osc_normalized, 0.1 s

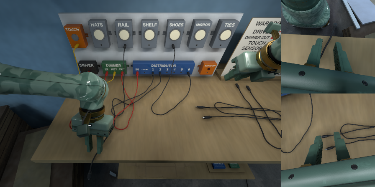R 503 -314 204, 52 1 -85, 0 -100 -1, 24. L 325 151 46, -42 8 -91, 16 99 1, 24. Base. Head 0 45. Camera 159 0 468, 71 0 -71, 0 -100 0

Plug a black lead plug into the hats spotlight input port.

[0.000, 0.000, 0.000, 0.000, 0.000, 0.000, 0.56, 0.002, 0.002, -0.010, 0.015, 0.031, -0.075, 0.56, 0.000, 0.000, 0.000, 0.000, 0.000]
